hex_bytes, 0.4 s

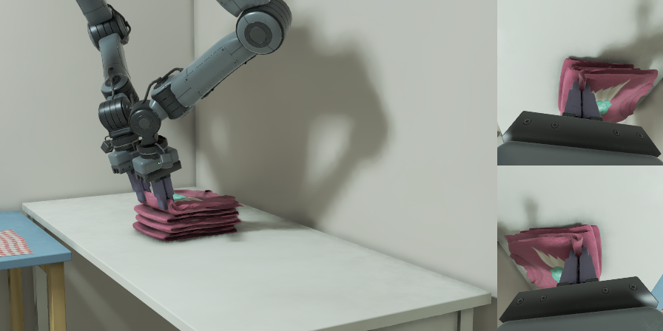R -191 348 1758, 17 95 24, -80 28 -54, 8. L -253 349 1849, 29 96 6, 80 -28 53, 7. Base. Camera 437, 0 15 99, 100 0 0

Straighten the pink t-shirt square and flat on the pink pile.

80682B7EB800800800EAA8007D37EB800800800F28800800800
